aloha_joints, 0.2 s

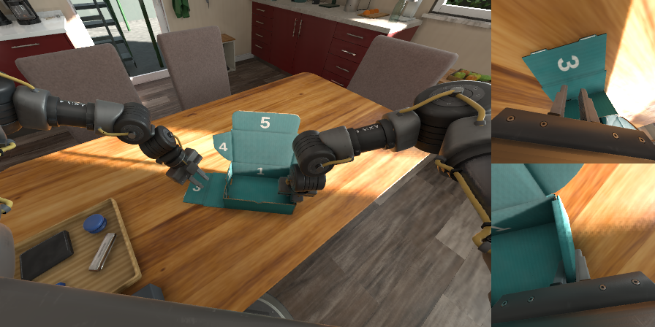R joints 94 13 -116 114 -68 -27 8, 499 -110 779, 36 1 -93, 2 -100 0, 9. L joints 102 43 -125 112 -37 5 40, 491 206 811, 6 -43 -90, 88 -39 25, 23. Torso joints 650. Base. Camera 125 10 1344, 66 8 -75, 11 -99 0
[1.782, 0.754, -2.190, 1.963, -0.643, 0.089, 0.698, 0.21, 1.644, 0.225, -2.028, 1.988, -1.190, -0.471, 0.143, 0.08, 0.650, 0.000, 0.000, 0.000]

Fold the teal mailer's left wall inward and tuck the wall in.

[1.762, 0.871, -2.181, 1.938, -0.612, 0.163, 0.244, 0.00, 1.622, 0.219, -2.047, 1.982, -1.180, -0.528, 0.147, 0.00, 0.649, 0.000, 0.000, 0.000]
